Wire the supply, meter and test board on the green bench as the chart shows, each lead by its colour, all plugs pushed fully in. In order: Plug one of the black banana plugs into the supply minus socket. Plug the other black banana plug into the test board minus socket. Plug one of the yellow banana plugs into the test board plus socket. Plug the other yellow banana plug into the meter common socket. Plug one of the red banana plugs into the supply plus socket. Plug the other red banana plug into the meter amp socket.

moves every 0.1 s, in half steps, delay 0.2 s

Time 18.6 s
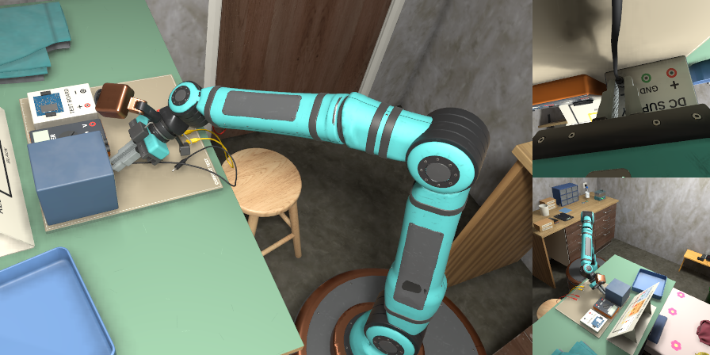C551 R446739437428562469540500408011

hold
hold
hold
hold
R503496498
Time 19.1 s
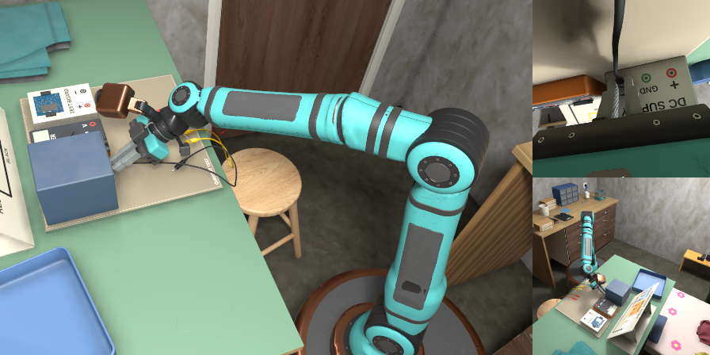C551 R446739437428562468540500408011

R504496499
hold
hold
hold
R504496499500500500511
hold
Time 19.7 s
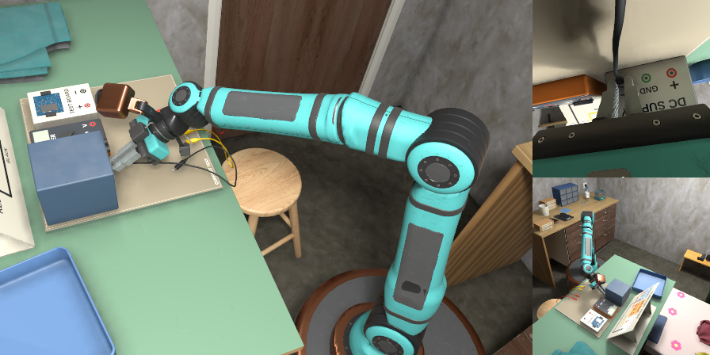C551 R446739437428561468540500408011

hold
hold
R504498499
R508492502
R521484506
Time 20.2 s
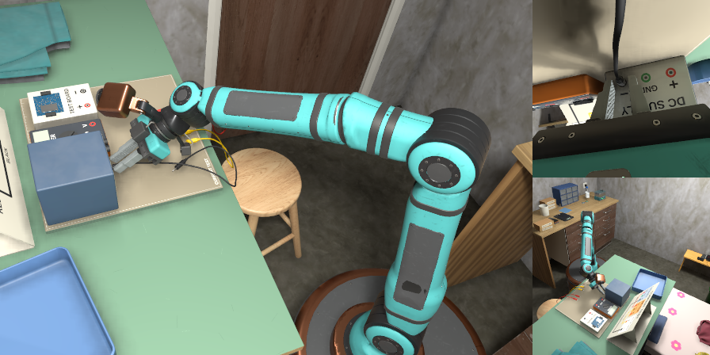C551 R447739437428561468540500408022

R534472511
R561462519502494499500
R593452527504486495500
R622454534506478491500
R640464537507470488500
